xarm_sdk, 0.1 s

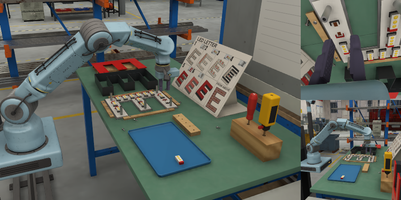R 663 -9 95, 0 0 -100, -100 1 0, 25. Base. Camera 124 -1144 622, 35 83 -42, 92 -39 1
arm.set_servo_cartesian([663.5, -8.5, 95.0, -179.9, -0.1, -90.7])
arm.set_gripper_position(292)
base.move(0.0, 0.0, 0.0)

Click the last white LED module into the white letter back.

arm.set_servo_cartesian([645.9, -60.8, 93.0, -180.0, -0.1, -91.1])
base.move(0.0, 0.2, 0.0)
